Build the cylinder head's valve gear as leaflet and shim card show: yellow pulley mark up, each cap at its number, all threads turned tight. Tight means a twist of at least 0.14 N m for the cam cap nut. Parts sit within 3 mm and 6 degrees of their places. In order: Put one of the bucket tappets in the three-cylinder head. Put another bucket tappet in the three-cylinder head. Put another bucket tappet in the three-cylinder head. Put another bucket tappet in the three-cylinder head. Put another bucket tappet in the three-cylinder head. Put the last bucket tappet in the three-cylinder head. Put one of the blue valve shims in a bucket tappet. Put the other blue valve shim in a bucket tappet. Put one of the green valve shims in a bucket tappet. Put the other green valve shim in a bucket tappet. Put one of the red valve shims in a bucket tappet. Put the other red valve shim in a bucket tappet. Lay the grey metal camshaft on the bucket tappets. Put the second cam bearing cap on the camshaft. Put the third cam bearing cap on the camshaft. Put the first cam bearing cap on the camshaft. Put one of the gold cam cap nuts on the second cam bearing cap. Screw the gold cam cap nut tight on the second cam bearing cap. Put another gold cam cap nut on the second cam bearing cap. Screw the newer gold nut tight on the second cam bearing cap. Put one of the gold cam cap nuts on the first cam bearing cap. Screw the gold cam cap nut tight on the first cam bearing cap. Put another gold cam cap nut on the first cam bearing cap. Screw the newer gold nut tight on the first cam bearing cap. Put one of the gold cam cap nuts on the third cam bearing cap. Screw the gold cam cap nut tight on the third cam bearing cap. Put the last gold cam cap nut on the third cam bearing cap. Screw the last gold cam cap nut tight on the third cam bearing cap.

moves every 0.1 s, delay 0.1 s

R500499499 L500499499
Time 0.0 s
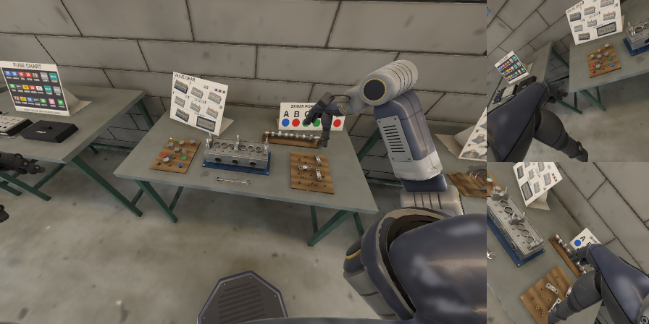C549 R560587359500600500476500597096t515488623i521606624m504606625r487607622l472604602e608587292 L380576294500600500524500403096t515512623i521394624m504394625r487393622l472396602e375581217 E487549

R500497499 L500497499
R500490499e500491501 L501490499e500491501
R501482499e500482500 L501482499e500482501
R501476498e500477501 L501476498e500477501
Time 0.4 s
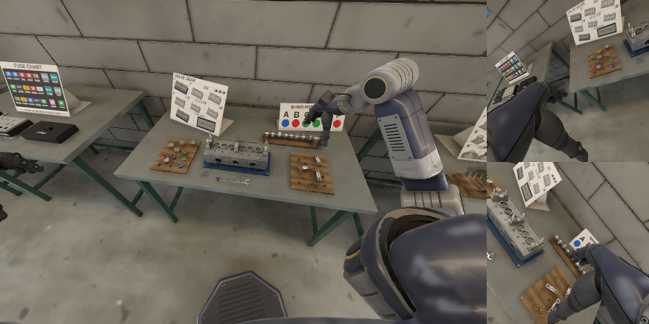C550 R560587359500600500476500597096t515488623i521606624m504606625r487607622l472604602e608588292 L380575294500600500524500403096t515512623i521394624m504394625r487393622l472396602e375582217 E487549

R501475498e500477502 L501475498e499476501
R500476499e500478502 L500476499e499477501
R500482499e500482499 L500482499e501482500
R501491499e499489497 L501491499e502490499
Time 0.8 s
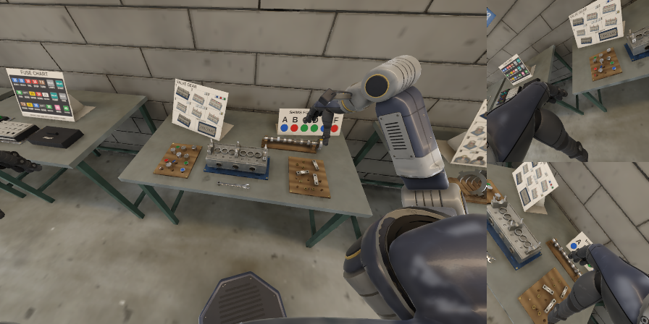C549 R560586359500600500476500597096t515488623i521606624m504606625r487607622l472604602e608587293 L380574294500600500524500403096t515512623i521394624m504394625r487393622l472396602e375581217 E487549

R501498499
hold
L500499499
hold
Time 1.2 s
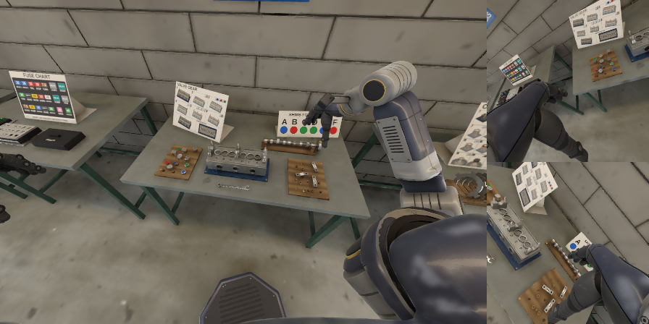C549 R560588359500600500476500597096t515488623i521606624m504606625r487607622l472604602e607588292 L380576294500600500524500403096t515512623i521394624m504394625r487393622l472396602e375582217 E487549

L500499499
R502505499 L500505501e500500496
R504513499 L500513504e502500491
R507524499 L500525508e505509492
R510535499 L500536512e508521497
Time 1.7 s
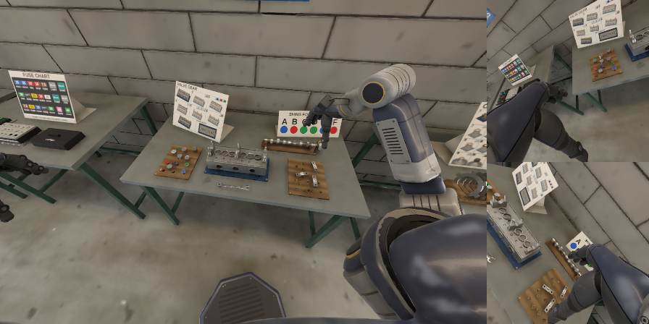C549 R560590359500600500476500597096t515488623i521606624m504606625r487607622l472604602e607589290 L380579295500600500524500403096t515512623i521394624m504394625r487393622l472396602e376581215 E487549

R511543499 L501543515e510528501
R512545499 L501546517e513532505
R512544499 L500547518e516534507
R511541499501500500500 L500547517e517531505
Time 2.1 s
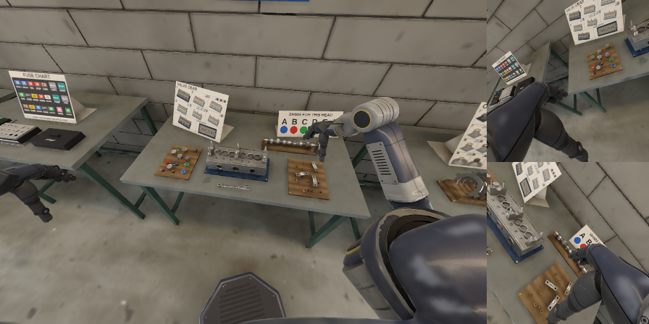C549 R565608359500600500476500597096t515488623i521606624m504606625r487607622l472604602e605602280 L380597302500600499524499403096t515512623i521394624m504394625r487393622l472396602e380592215 E487549

R509533499 L500545516e516526503
R506522499 L500542515e515522503
R503511499 L500534511e512517502
R502504499 L501524508e508511501
